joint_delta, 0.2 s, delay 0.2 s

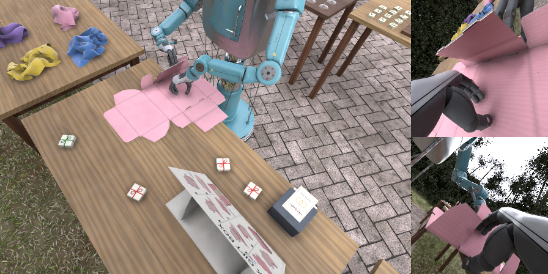R joints -5 20 -6 83 113 -68 -108, 337 -130 815, 24 71 -66, 21 63 75, 64, tips 15 8 124, 21 87 125, 4 85 125. L joints 39 27 -72 97 26 -51 24, 409 25 797, 0 0 -100, -69 72 0, 34, tips 14 -20 123, 21 -69 124, 4 -71 124. Torso joints 365. Base. Camera 900 717 1669, -39 -39 -83, -75 65 4

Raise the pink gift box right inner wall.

R499507508496504490498499t500501500i500498500m500500500 L489498497482488520500485t502491499i500501500m500500500 B500500500
